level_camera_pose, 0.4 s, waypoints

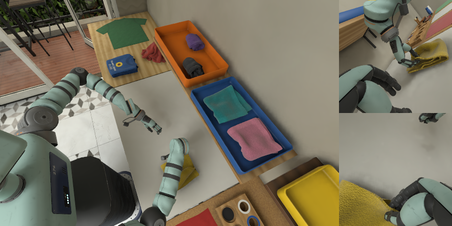R 49 873 219, 12 87 -48, -8 49 87, 0, tips 13 33 104, 17 46 105, 4 46 105. L -75 829 364, 28 94 -21, -88 34 35, 34, tips 13 -16 105, 18 -63 105, 4 -63 106. Base. Camera 1696, 1 86 51, 100 -1 0
R512718305512587452492549587000t500500500i500500500m500500500 L481707341528594479412534535034t500500500i500500500m500500500 B500500500

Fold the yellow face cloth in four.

R517718308516588455495546589000t502520491i500488495m500493497 L481707341527594480412533535034t500499500i500501500
